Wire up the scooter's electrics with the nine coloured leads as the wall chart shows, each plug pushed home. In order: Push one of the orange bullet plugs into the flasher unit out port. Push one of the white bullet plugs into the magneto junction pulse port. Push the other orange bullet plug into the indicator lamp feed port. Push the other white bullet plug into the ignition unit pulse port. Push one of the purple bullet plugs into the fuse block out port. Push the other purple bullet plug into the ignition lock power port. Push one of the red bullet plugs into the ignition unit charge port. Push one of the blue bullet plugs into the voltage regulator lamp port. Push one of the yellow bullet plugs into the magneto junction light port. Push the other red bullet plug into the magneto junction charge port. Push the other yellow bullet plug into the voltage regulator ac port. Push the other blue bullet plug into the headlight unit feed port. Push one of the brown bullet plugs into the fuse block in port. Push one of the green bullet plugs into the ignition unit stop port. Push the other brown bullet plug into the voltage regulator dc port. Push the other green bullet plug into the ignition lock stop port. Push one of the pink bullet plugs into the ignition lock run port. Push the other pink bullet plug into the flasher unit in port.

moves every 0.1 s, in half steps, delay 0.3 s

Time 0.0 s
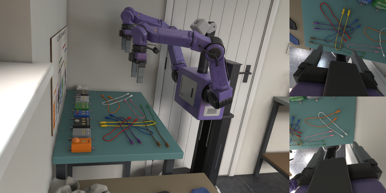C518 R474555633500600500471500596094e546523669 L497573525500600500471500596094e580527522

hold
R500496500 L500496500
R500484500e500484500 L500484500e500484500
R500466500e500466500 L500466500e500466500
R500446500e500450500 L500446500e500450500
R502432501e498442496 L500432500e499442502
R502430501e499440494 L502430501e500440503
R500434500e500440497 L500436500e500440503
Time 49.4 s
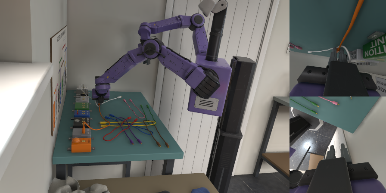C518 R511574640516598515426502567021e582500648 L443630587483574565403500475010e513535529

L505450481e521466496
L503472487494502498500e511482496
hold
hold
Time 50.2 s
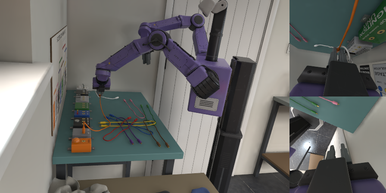C518 R511574640516598515426502567021e582500648 L445616583485580559403500475010e519525528

hold
L500500500500500500509
hold
hold
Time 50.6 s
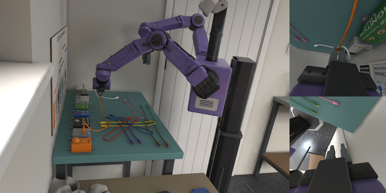C518 R511573640515598515426502567021e582500648 L445616583485580559403500475010e519525528

L500498500500500500509
hold
hold
hold
hold
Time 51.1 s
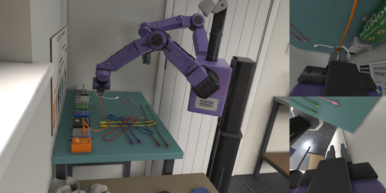C518 R511573640516598515426502567021e582500648 L445616583485580559403500475011e519525528

L507500482
L515502463498500499500
L521502442
L526500433496500499500
L527502429
L526500431496500499500
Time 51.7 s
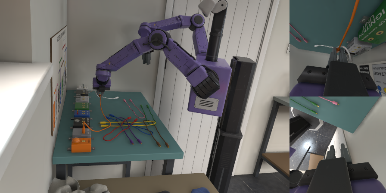C518 R511574640516598515426502567021e582500648 L446616580485580558403500475011e519523526

L524502432
L523502436497500497500
L521502442497500497500
L520502447
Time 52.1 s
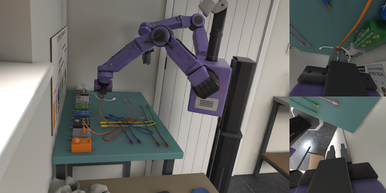C518 R511573640516598515426502567021e582500648 L449616571485581557403499475011e521519522

L518502453496500499500
L515500456e509486489
L516502461
L511500468498500499500
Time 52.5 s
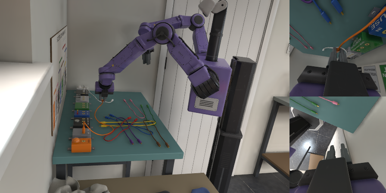C518 R511574640516598515426502567021e582500648 L452616562485581556403500475011e522516517

L508500478
hold
hold
hold
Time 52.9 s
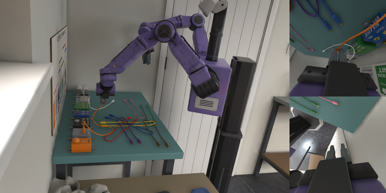C518 R511573639515598515426502567021e582500648 L455616555485582555403500475011e523514515

hold
hold
L503480493500500500490
L505458484499502502500
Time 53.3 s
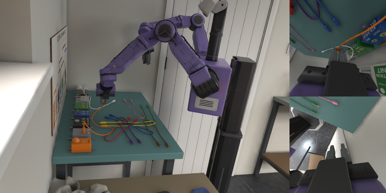C518 R511574640516598515426502567021e582500648 L455616554486583555403500475011e523513514

L511424470497506500500
L517400457494512501500
L522384441491520498500
L526380426487526497500e559456481
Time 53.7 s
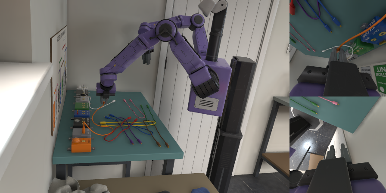C518 R510574640516598515426502567021e582500648 L455614553486583555403500475010e525512514

L531384412485530496500e556462476
L535392400484532497500e552466470
L540406388484534497500e547470461
L544418376484534497500e542474454
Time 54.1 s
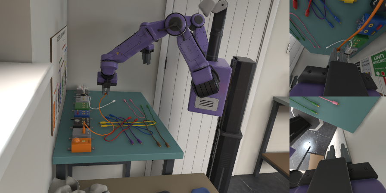C518 R511573640516598515426502567021e582500648 L458598545490584553401499483010e533505511

L548430369484534497500e539478452
L547438363484532500500e538482453
L548442361484532500500
L549444360484534500500
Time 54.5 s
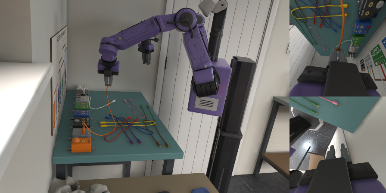C518 R511573640516598515426502567021e582500648 L464583529499588547400499500010e541500506

L549446360483534502500
L549448360483534502500e528492481
L548448361485530503500e517494511
L546450370487528503500e503496531
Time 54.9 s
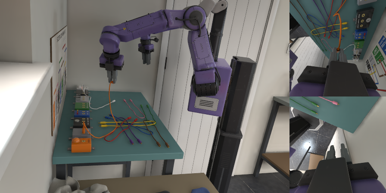C518 R511574640516598515426502567021e582500648 L472572506506592538402499519010e548497496

L540454388490520502500e497498529
L532466410492514501500e496500515
L519498435492510501500e492502509
L507534459486510504500
